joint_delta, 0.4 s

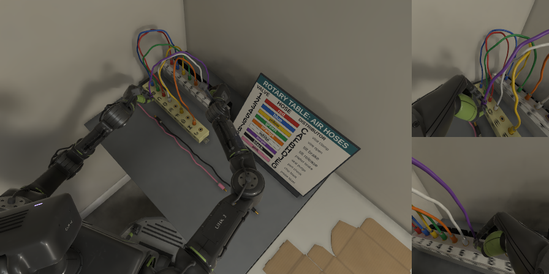R joints 84 21 -100 60 47 -30 111, 735 -62 124, 33 61 -72, 89 -45 3, 0, tips 17 37 124, 16 55 125, 6 44 70, -10 41 62, -22 40 57. L joints 38 19 -31 108 0 -90 98, 598 144 162, 55 -41 -73, -61 -79 0, 2, tips 15 -34 124, 16 -57 126, 6 -45 63, -10 -44 56, -22 -42 50. Torso joints 456. Base. Camera 135 -258 1034, 39 14 -91, 35 -93 1

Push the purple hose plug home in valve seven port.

R476490498481486509504501t498507498i501493498m500500500r500500500l500500501 L502499500494501503499498t503482494i503519492m500500500r500500500l500500499 B500500500
